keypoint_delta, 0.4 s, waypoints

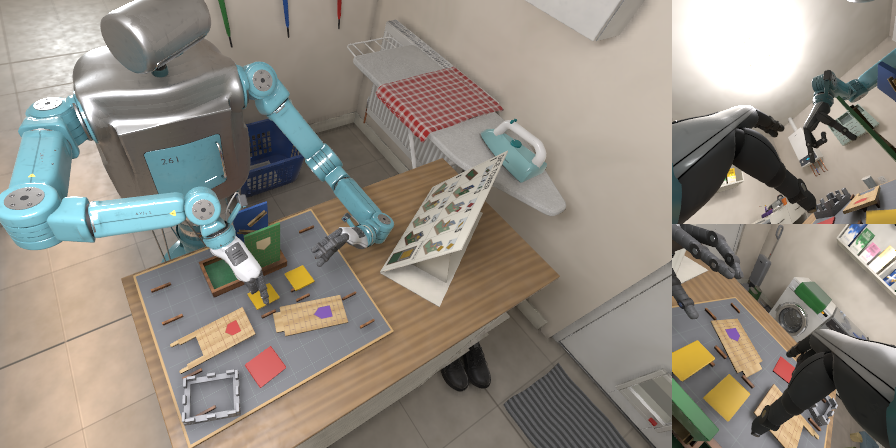R -101 794 416, 6 100 4, 66 -1 -75, 71, tips 15 -12 123, 15 105 124, 6 43 75. L 54 795 496, -74 29 -60, 14 95 29, 96, tips 15 12 123, 21 -105 124, 4 -106 125. Base. Camera 1814, 10 79 60, 99 -12 0

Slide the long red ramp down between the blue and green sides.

R505513478520499485488500522t500517501i500483502 L486500495503480487502519509t500484501i500513501m500514500 B500500500
